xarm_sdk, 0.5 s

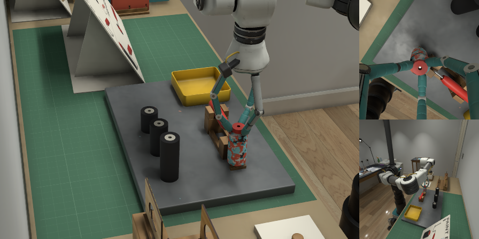R 402 1 128, 0 0 -100, 14 -99 0, 21, tips 0 -17 198, 19 7 200, -8 11 198. Camera 825 937 831, -25 -79 -56, -96 28 2
arm.set_servo_cartesian([402.0, 0.9, 128.2, 179.8, 0.2, 8.2])
arm.set_gripper_position(103)
arm.move_thumb(0.0, -17.1, 198.3)
arm.move_index(19.1, 7.3, 199.7)
arm.move_middle(-7.5, 11.0, 198.1)

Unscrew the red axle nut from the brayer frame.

arm.set_servo_cartesian([403.3, 1.0, 128.3, 179.5, 0.2, 10.0])
arm.set_gripper_position(30)
arm.move_thumb(0.0, -4.1, 195.3)
arm.move_index(-1.9, -6.5, 191.8)
arm.move_middle(1.3, 0.6, 194.1)
